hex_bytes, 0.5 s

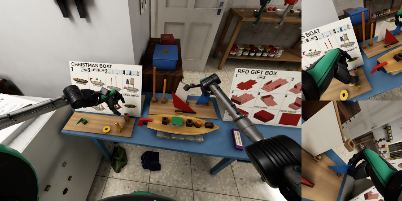R 318 518 544, 37 93 7, 9 -11 99, 10, tips 15 33 124, 24 58 126, 6 58 125, -10 40 66, -21 39 59. L -148 466 394, 40 91 -2, -13 4 -99, 40, tips 15 -9 125, 15 -84 126, 6 -43 74, -10 -40 66, -21 -39 60. Base. Head 12 45. Camera 631, 0 73 68, 100 1 0

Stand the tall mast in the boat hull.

809802804800800800FFF7FF8367F68017B98027FF7D07F880080080080080080080080080080080080095F800800800800800800800800800800800800800800800800800800800800
